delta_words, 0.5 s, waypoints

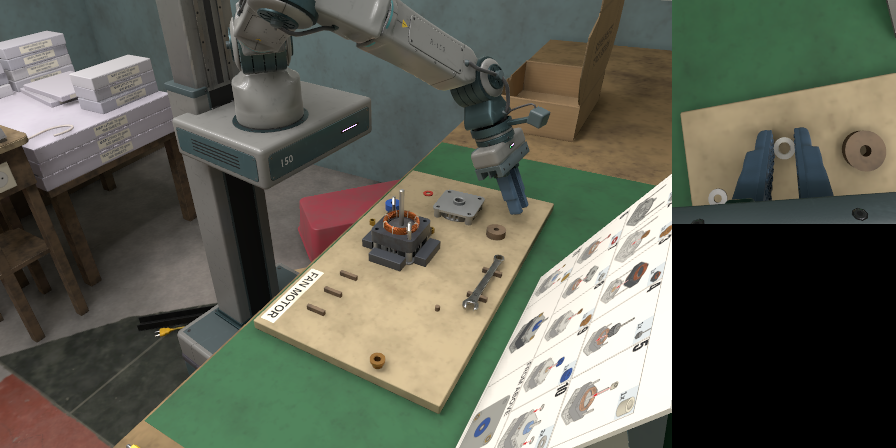R 292 494 783, 34 90 -28, -63 0 -78, 15. Camera 545, -3 55 83, 100 5 0

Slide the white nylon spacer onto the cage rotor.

R left 162 up 91 near 43 cw 15 close 4
